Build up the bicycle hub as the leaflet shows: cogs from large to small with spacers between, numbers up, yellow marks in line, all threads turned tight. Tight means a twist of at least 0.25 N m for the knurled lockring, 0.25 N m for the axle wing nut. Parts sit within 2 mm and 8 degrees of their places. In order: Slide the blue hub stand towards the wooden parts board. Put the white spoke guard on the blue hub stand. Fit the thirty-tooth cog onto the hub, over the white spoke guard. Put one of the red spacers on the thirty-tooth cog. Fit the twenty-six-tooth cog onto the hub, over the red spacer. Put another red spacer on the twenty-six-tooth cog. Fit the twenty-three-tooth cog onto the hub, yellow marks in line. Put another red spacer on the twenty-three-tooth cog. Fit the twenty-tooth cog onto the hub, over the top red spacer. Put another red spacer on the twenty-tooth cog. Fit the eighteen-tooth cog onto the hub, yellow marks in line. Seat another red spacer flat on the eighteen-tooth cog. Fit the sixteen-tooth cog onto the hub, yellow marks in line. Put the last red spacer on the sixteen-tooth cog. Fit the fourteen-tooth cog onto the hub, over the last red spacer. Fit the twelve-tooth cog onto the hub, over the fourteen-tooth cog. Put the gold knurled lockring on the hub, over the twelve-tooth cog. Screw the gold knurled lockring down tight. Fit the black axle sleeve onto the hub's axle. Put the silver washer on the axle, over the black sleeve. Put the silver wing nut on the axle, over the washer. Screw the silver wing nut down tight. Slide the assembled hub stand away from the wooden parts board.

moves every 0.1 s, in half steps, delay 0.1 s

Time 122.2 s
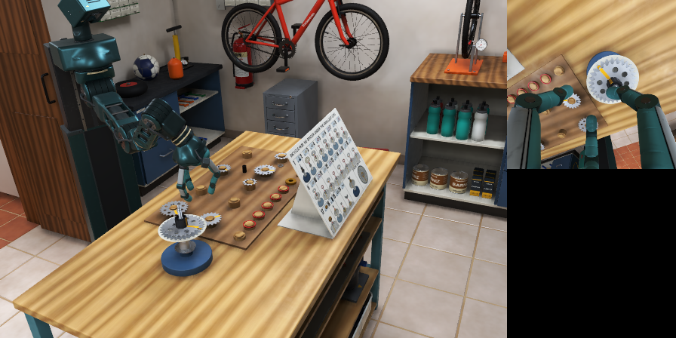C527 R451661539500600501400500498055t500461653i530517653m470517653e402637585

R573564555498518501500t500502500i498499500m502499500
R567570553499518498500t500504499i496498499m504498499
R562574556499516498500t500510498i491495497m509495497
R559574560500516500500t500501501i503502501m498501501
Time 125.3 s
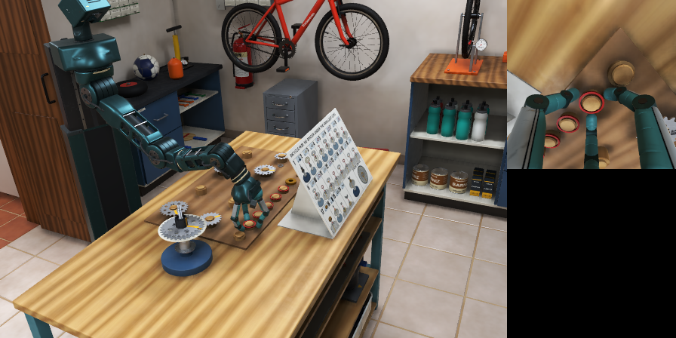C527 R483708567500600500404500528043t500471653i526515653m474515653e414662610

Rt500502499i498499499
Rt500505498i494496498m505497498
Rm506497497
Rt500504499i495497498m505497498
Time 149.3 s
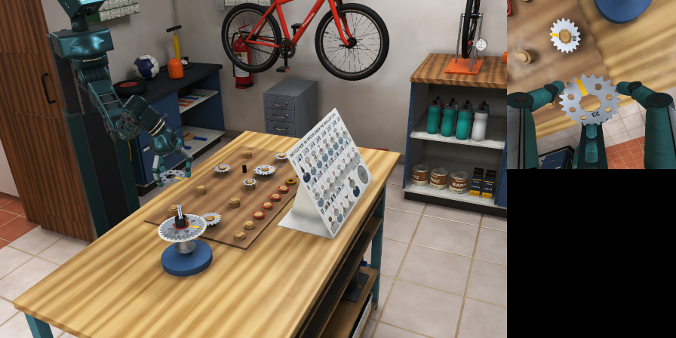C527 R421670586500600500401500488090t500445653i545526652m454526653e375646634

R496452484500466500500
R495460487500472500500
R494470489500480500500
R497484495500490500500
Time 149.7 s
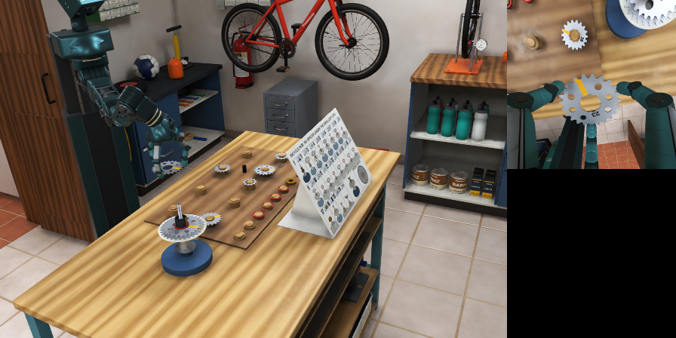C527 R421661583500600500406500465090t500445653i545526652m454526653e375631630

hold
hold
R500500500500500500500 B501500499
B509500489
B523499471
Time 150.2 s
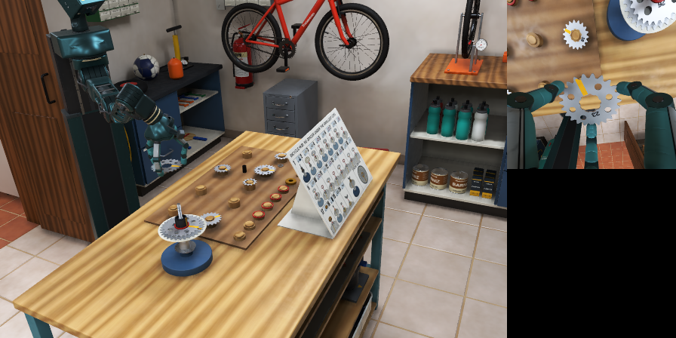C527 R420660582500600500407500462090t500445653i545526652m454526653e375627629

B536498452
R501508486 B541498445
B535498454
B522499469
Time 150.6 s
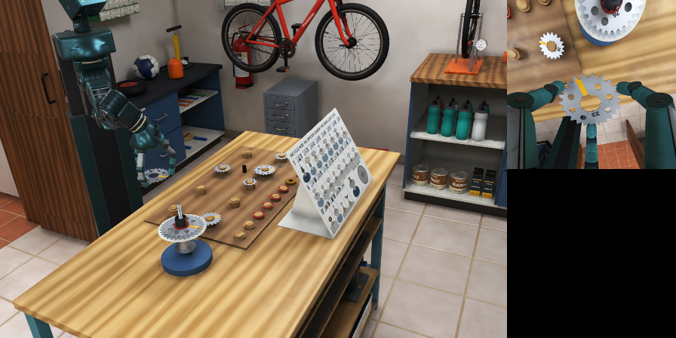C527 R412660561500600500404500472090t500445653i545526652m454526653e371627613

R498490514
hold
R503492513 B500499501
B503499499
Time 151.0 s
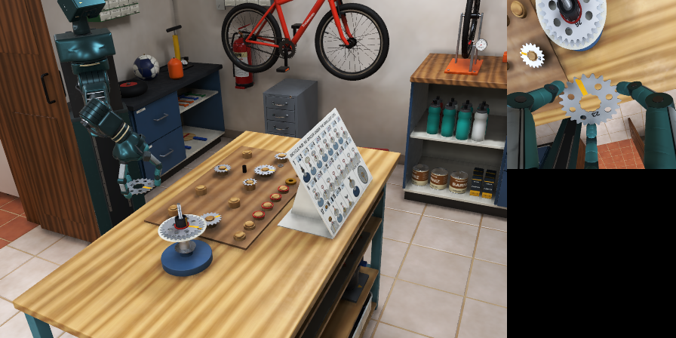C527 R405660552500600500402500478090t500445653i545526652m454526653e368627606

B505499496
B506499494
Ri495498500m506495499 B506499493
B506499492
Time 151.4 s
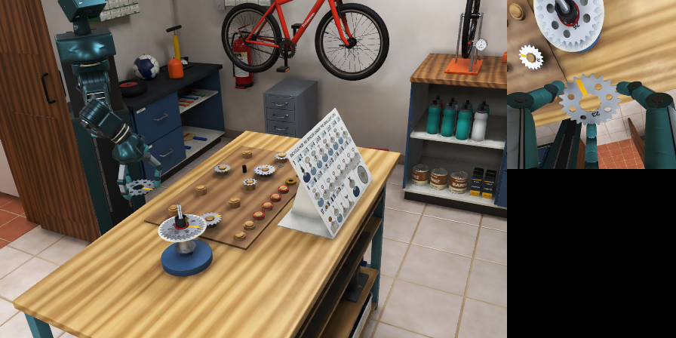C527 R405660549500600500402500479090t500445653i545526652m454526653e368627604

B507499491
B508499490
B509499489
B510499489
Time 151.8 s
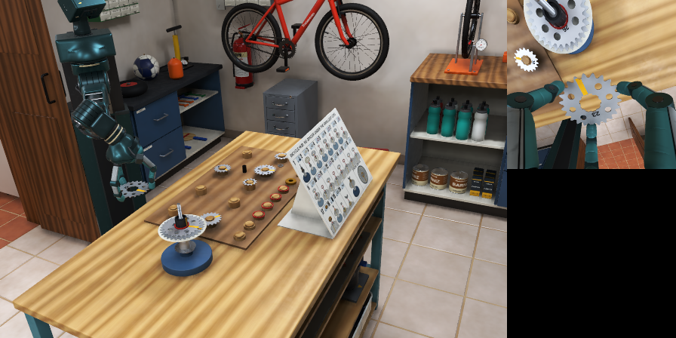C527 R401660545500600500402500482090t500445653i545526653m455526652e366627600

B510499489
B511499488
B511499488
B511499488
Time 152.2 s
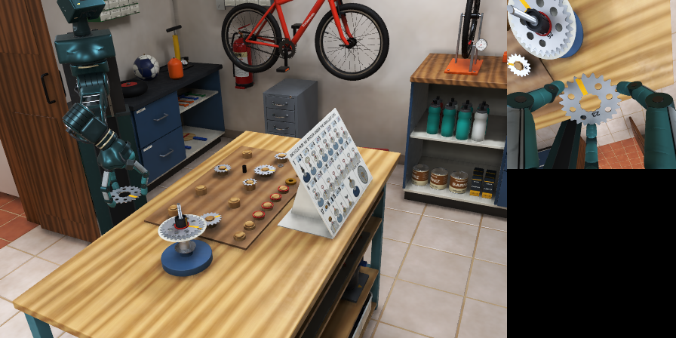C527 R398660539500600500401500485090t500445653i545526653m455526652e364627595

B510499488
B510499487
B511499488
B511499488
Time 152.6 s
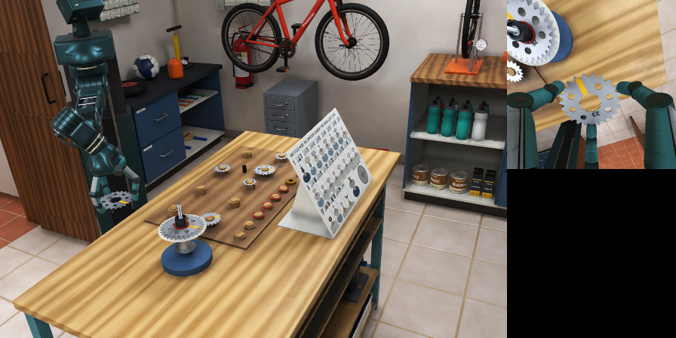C527 R392660531500600500401500489090t500445653i545526653m455526652e361627589

B510499489
B509499489
B509499490
B508499490
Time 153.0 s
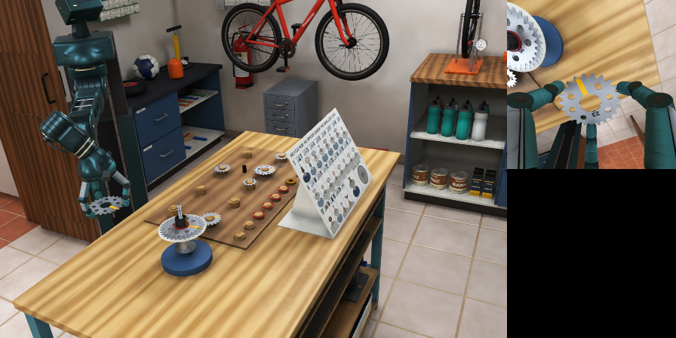C527 R387660525500600500400500493090t500445653i545526653m455526652e359627584

B507499491
B507499492
B506499493
B505499494
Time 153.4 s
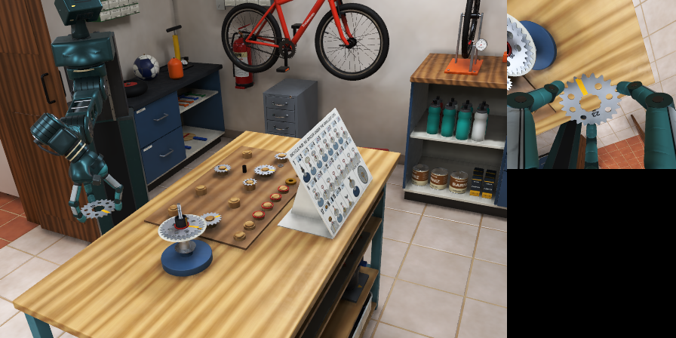C527 R384660521500600500400500496090t500445653i545526653m455526652e357627580

B504499495
B503499496
B502499497
hold
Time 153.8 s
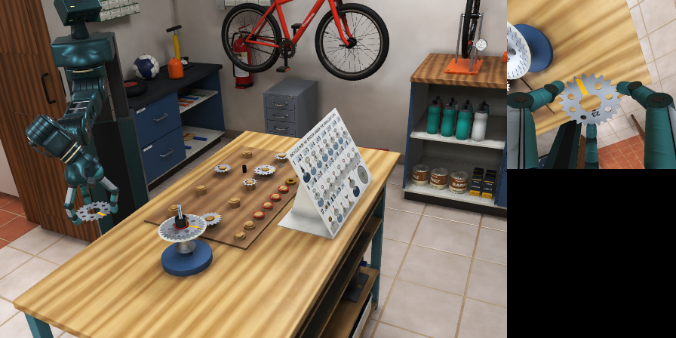C527 R382660518500600500400500497090t500445653i545526653m455526652e356627578

hold
B500499498
B501499497
B502499497
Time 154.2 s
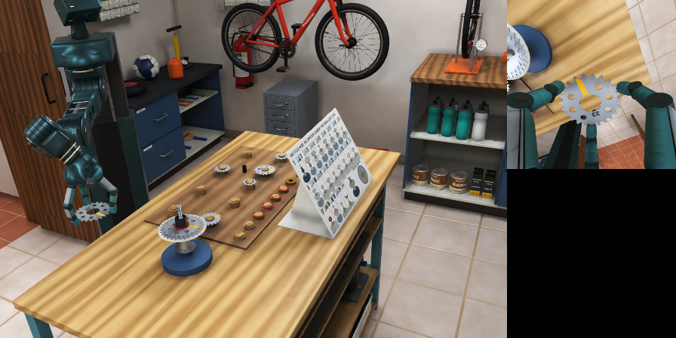C527 R382660518500600500400500497090t500445653i545526653m455526652e355627578

B502499498
B503499498
B503499497
B503499496
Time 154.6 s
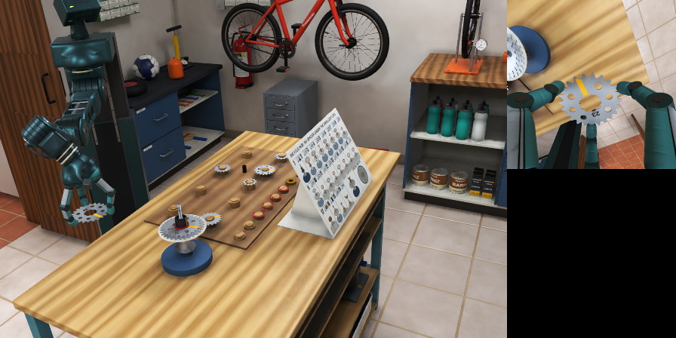C527 R380660517500600500400500498090t500445653i545526653m455526652e354627577

B504499496
B505499495
B505499496
B504499496
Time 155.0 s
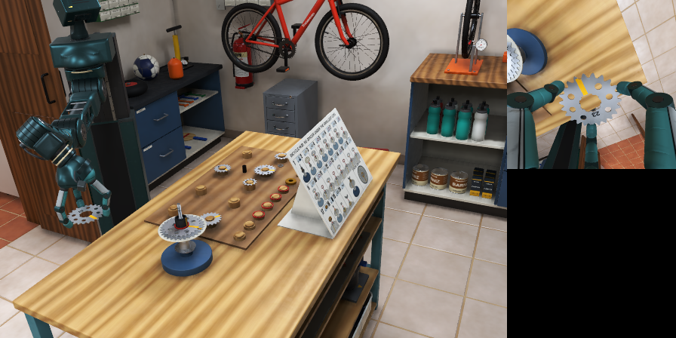C527 R378660514500600500400500500090t500445653i545526653m455526652e353627575

B505499495
B505499494
B505499494
B505499494
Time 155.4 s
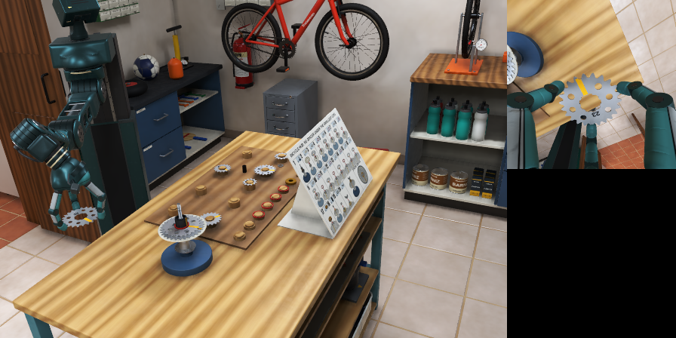C527 R375660512500600500400500502090t500445653i545526653m455526652e352627573

B506499494
B505499495
B505499495
B505499494
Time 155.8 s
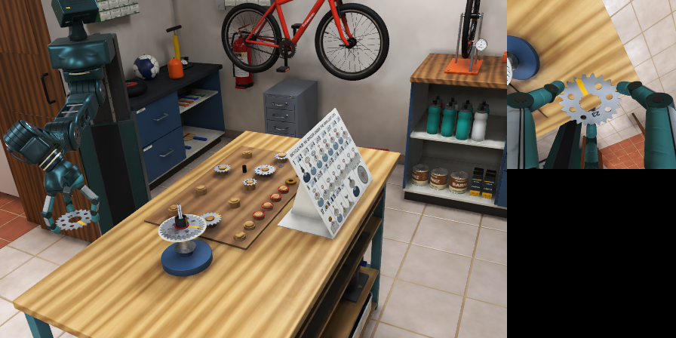C527 R372660508500600500400500504090t500445653i545526653m455526652e350627570

B505499494
B504499495
B504499495
B503499495
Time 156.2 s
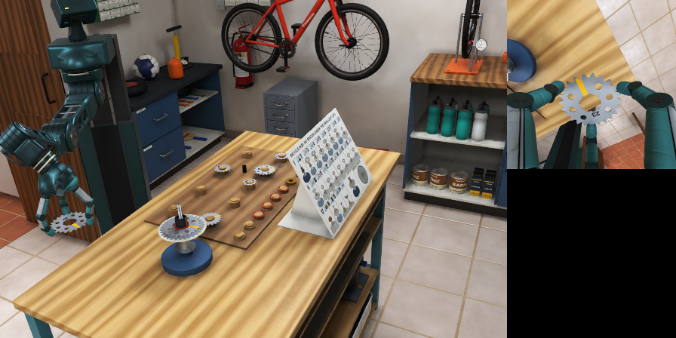C527 R370660506500600500400500505090t500445653i545526653m455526652e349627568

B503499495
B503499496
B502499496
B501499498
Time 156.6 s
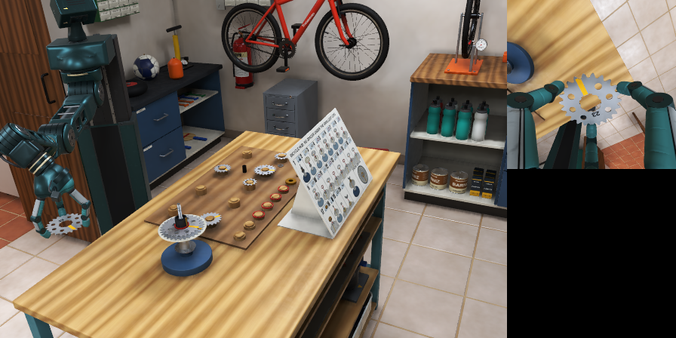C527 R368660504500600500400500507090t500445653i545526653m455526652e347627566

B501499497
hold
hold
B500499506
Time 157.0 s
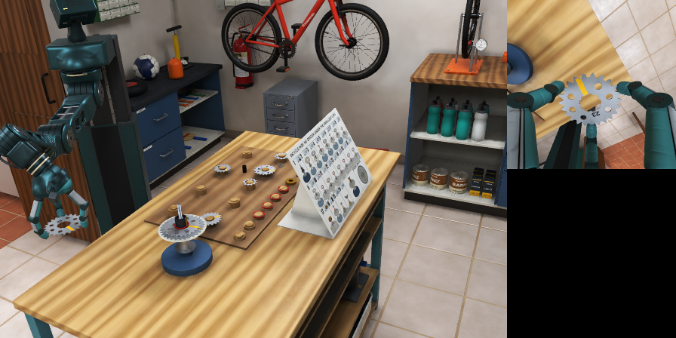C527 R367660503500600500400500507090t500445653i545526653m455526652e347627566

B500499519
B499499537
R504500501 B499499550
R506498502 B500499560
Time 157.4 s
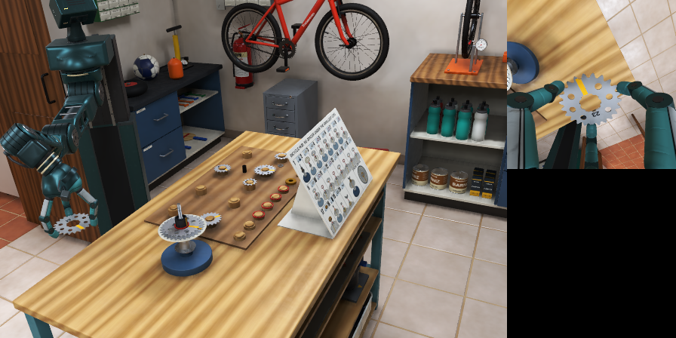C527 R376660505500600500400500501090t500445653i545526653m455526652e353627566

B500499567
R501500501 B500499572
R501500501 B501499571
B501499567
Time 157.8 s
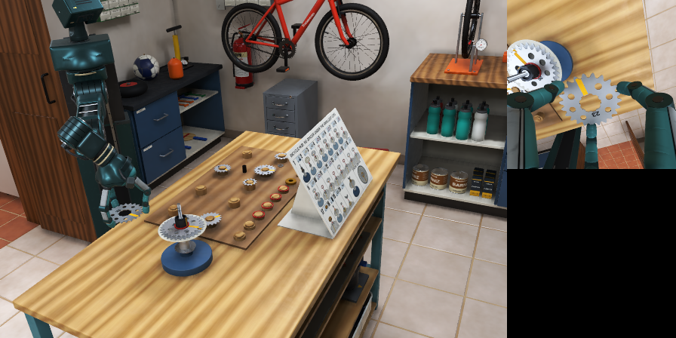C527 R408660515500600500402500482090t500445653i545526653m455526652e373627571

B501499560
B501499549
R497498499 B501499535
R495498499 B501499519
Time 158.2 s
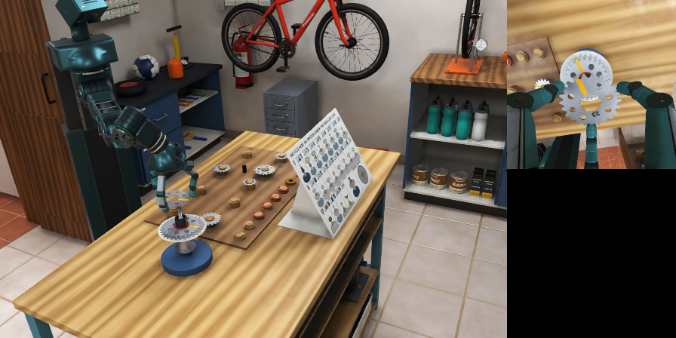C527 R436660531500600500407500464090t500445653i545526653m455526652e391627579

hold
R495500496
hold
hold
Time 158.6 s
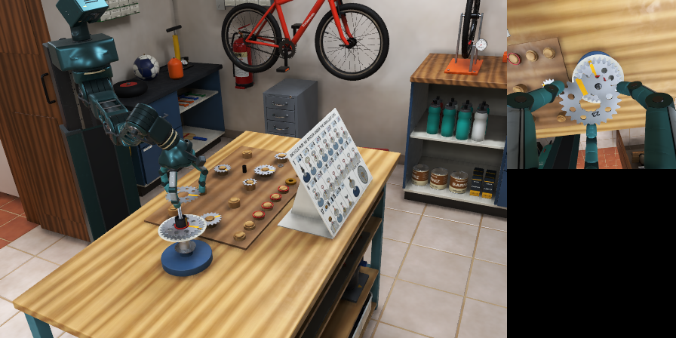C527 R440660534500600500408500461090t500445653i545526653m455526652e394627580

hold
R493500495 B500500500
R487500489500502500500
R486498487
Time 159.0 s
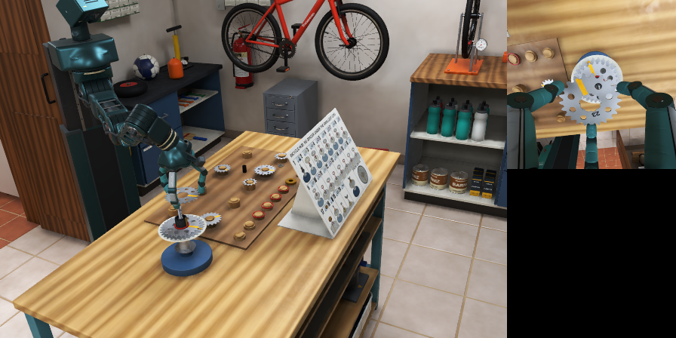C527 R440660533500600500408500461090t500445653i545526653m455526652e393626580

R488498490500502500500
hold
R499500498
hold
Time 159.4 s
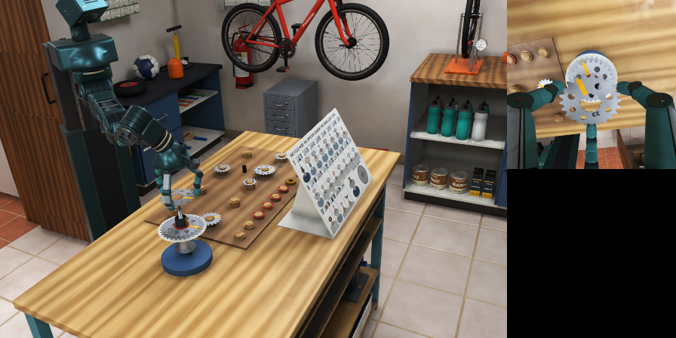C527 R437660531500600500407500463090t500445653i545526653m455526652e392625579

hold
hold
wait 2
R500522500
R497544499
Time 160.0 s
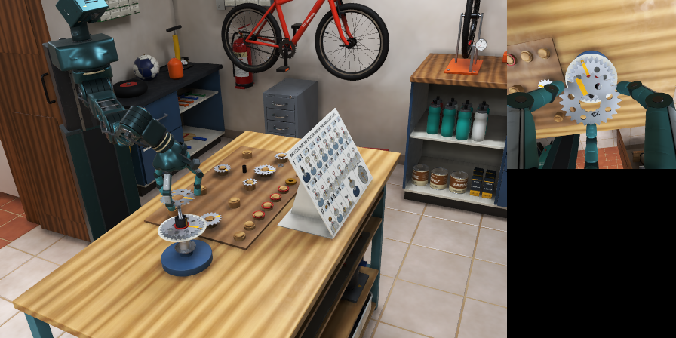C527 R437660531500600500407500463090t500445653i545526653m455526652e392625579

R497554499501500497500
R499548498
R499542498
R500534500
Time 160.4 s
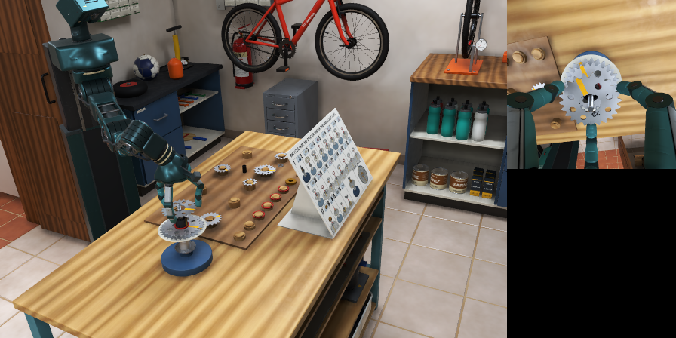C527 R437670530501600500407501463090t500445653i545526653m455526652e391633579

R501522502
hold
R500500500
hold
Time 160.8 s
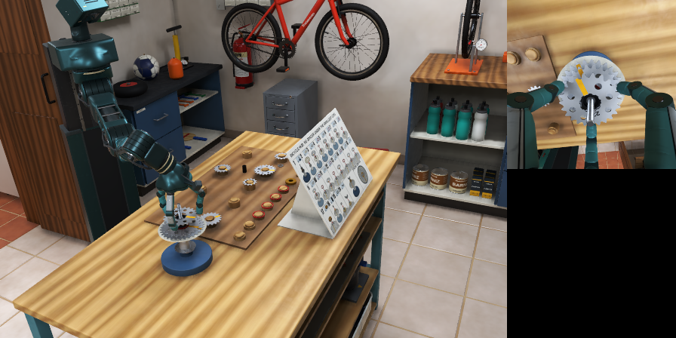C527 R437675530501600500407501463090t500445653i545526653m455526652e391636580

hold
R500500500
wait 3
R500500500
R499502498500502500500
hold
R500500500
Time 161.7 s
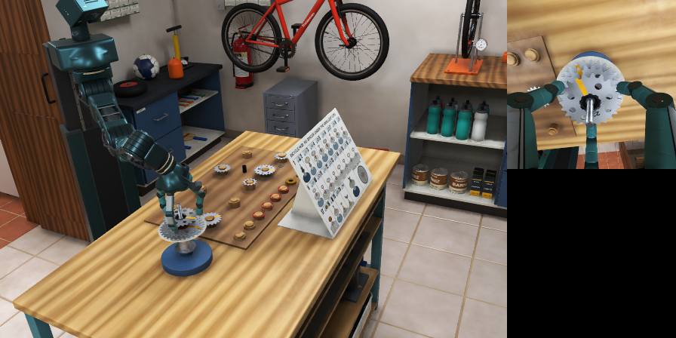C527 R437676530501600500407501463090t500445653i545526653m455526652e391636580

hold
R501500502
R500502500
hold
hold
R500500500
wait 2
R500504500
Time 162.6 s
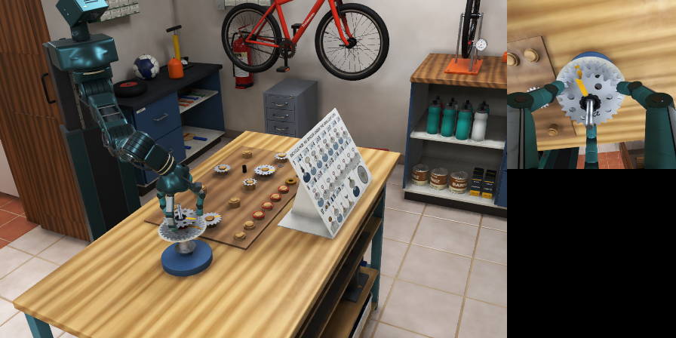C527 R437676530501600500407501463090t500445653i545526653m455526652e390636580

R500510500
R498514501
R498514501
R500514500
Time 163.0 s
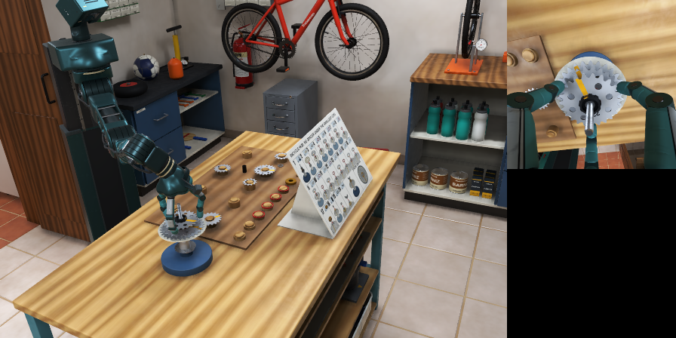C527 R437678530501600500407501463090t500444653i545526653m455526652e390638580

R500510500
hold
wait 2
R500500500t500501500i497498500m503498500
R500500500500498500500t500499500i499500500m500500501
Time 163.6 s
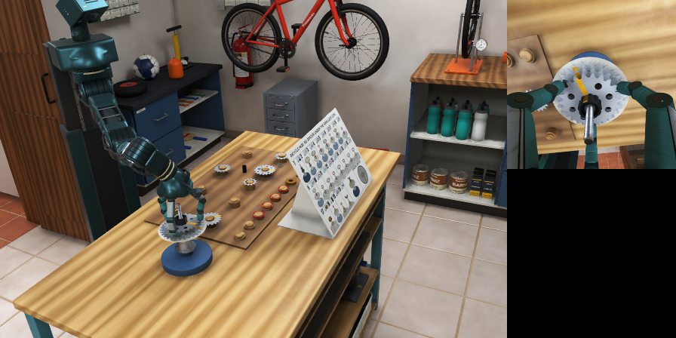C527 R437680530501600500407501463090t500444653i545526653m455526652e390639580

Ri501500500m499500500
Rt500498500i502501500m499501500
Rt500498500i502501500m498501500
Rt500496500i505503500m495503500
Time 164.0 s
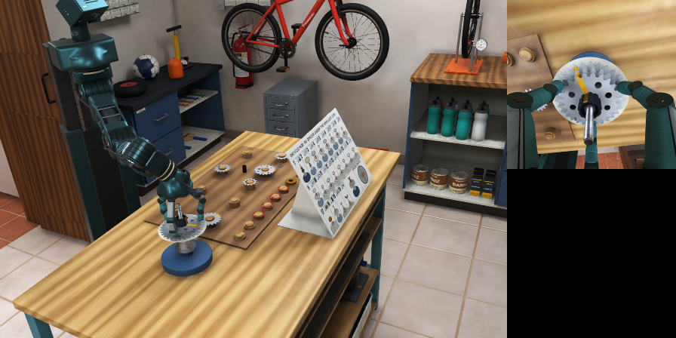C527 R437680530501600500407501463093t500443653i546527653m453527653e390638580

Rt500497500i505503500
Rt500499500
hold
R501500502500498500500
hold
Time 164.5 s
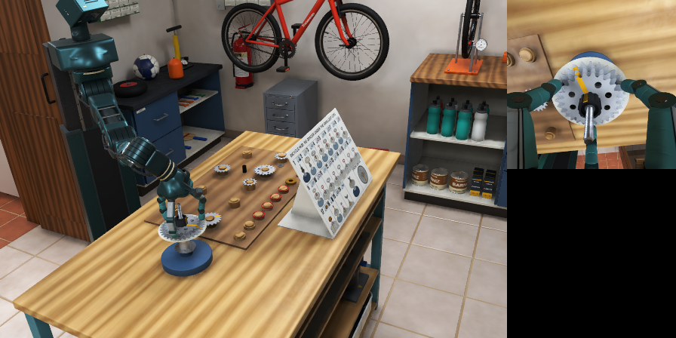C527 R437680530501600500407501463102t500440653i551530653m449529653e390638580

R500500500
hold
R500496500t500504500i498499500m502499500
R500476500t500510500i493496500m507496500
R500454500499500503500t500512500i490494500m510494500
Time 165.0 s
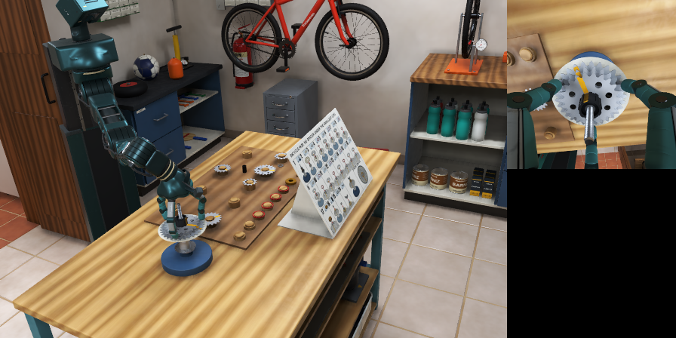C527 R437680530501600500408501462102t500441653i551530653m449530653e390638580

R500432500i490494500m510494500
R505420504500502500500t500509500i490494500m510494500
R523434513500506500500t500511500i490494500m510494500
R545462526500510500500t500512500i489494500m511494500
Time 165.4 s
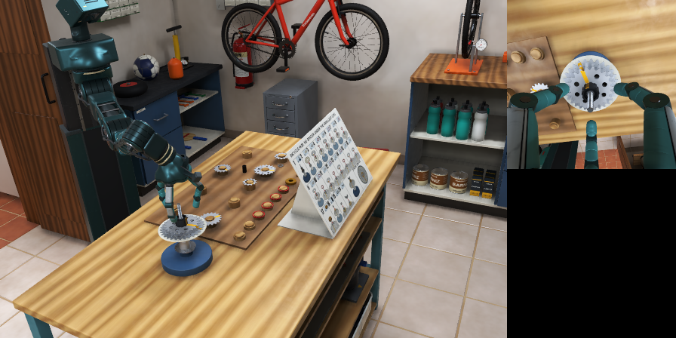C527 R437667530500600500407500462076t500453653i540523653m460523653e391630579

R568500539500516500500t500502499i498499499m502499499
R583530549500520500500t500508498i490494497m510494497
R586546554500520500500t500503500i498499500m502499500
R583546558500520500500i497498501m503498501
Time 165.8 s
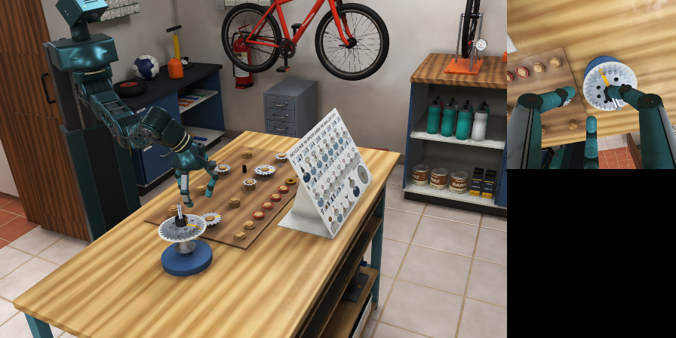C527 R450665538500600500404500473057t500463652i532518652m468518652e399632584

R578546561500522500500t500501500i498499500m502499500
R576546566499522498500t500511497i485492495m515492495
R571548569499522498500t500502499i497498499m503498499
R568548573500522500500t500507499i492495498m508495498
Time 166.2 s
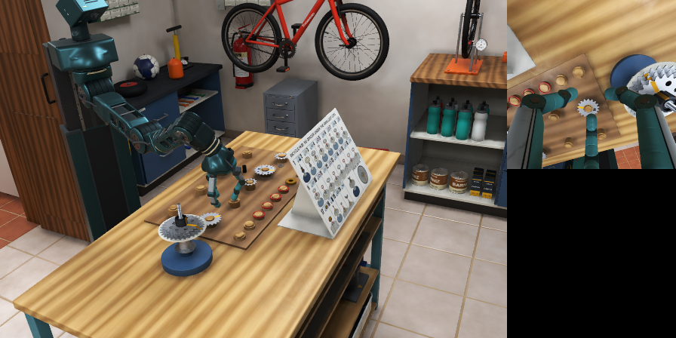C527 R468675551500600500401500489043t500469651i525515651m475515651e408642594

R565548574500522500500t500495502i507504503m493504503
R562548578500522500500
R557550581500522500500m493504502
R551550579499520498500
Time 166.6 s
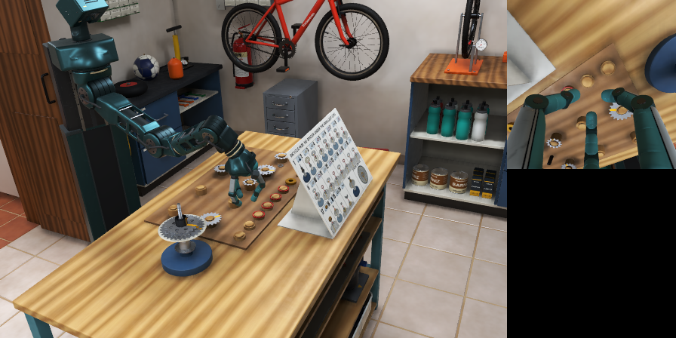C527 R482686567500600500400500505042t500470652i525514652m475514652e415651606

R535552558497516499500
R518550534498510501500
R508532514500504500500
R502512504
